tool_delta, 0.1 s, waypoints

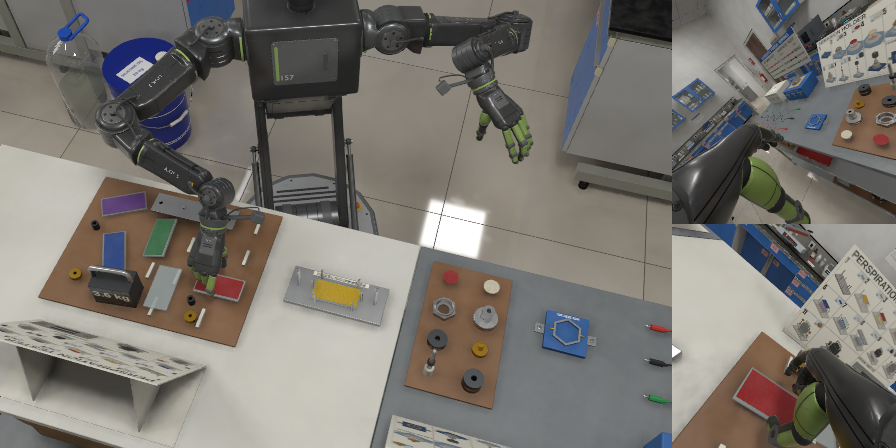R -254 1451 816, 0 100 0, -25 0 -97, 41, tips 15 8 118, 15 86 119, 6 44 74, -10 40 66, -21 39 60. L 399 1240 1054, 16 97 -20, -59 26 77, 96, tips 15 12 123, 21 -106 124, 4 -106 125, -13 -107 122, -28 -104 102. Base. Camera 1510, 1 83 56, 100 -2 0

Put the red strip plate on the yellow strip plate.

R500500506500500500499t500501501i500499500m500500499r500500500l500500500 L500500500 B500500500
